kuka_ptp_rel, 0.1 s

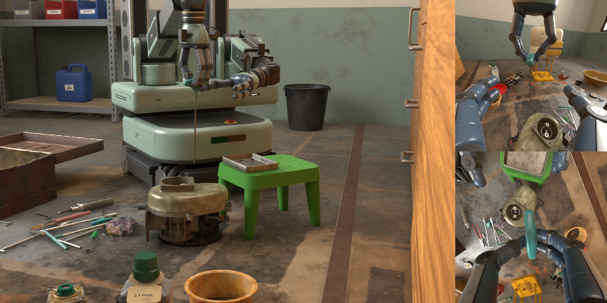R joints 12 106 222 0 -107 -29, 652 -296 460, -1 0 -100, 96 29 -1, 10, tips 0 -14 144, 12 13 146, -12 13 146. L joints -17 82 67 87 -49 -3, 606 -197 428, 39 -91 -13, -92 -40 2, 106, tips 0 63 146, 12 -61 147, -12 -60 147. Torso joints 18. Camera 1989 -900 585, -87 45 -21, 46 89 0

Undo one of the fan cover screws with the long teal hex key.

R: PTP_REL {A1 0.17, A2 -0.12, A3 1.0, A4 0.04, A5 0.12, A6 4.42}
R: GRIP(0.0)
L: PTP_REL {A1 -1.48, A2 0.45, A3 -3.7, A4 -6.29, A5 2.31, A6 5.75}
L: GRIP(106.0)
